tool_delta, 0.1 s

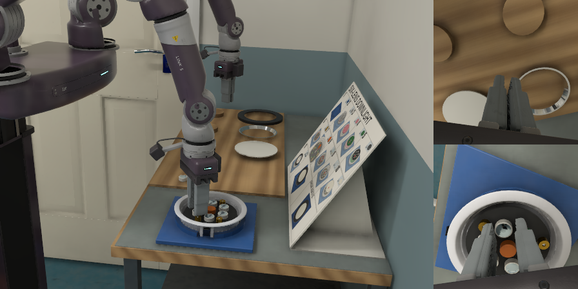R -23 499 926, 0 100 0, -41 0 91, 26. L 49 414 1489, 0 100 -1, 57 1 82, 7. Base. Camera 553, 1 36 93, 100 -4 0

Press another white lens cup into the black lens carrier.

R500499500500500500509 L499500500500500500502 B500500500
